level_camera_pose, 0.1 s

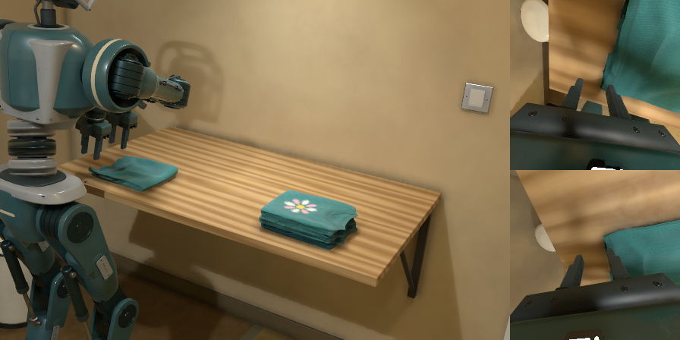R -434 671 1992, -14 99 9, 86 17 -49, 43. L -497 673 1869, -15 98 10, 86 18 -48, 43. Base. Camera 1544, 2 35 94, 100 -7 0
R392668748486599509586517451043 L376668717485598510586518452043 B500500500

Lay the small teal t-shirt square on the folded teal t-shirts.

R398666744485598509586518451043 L382666714484598510586519452043
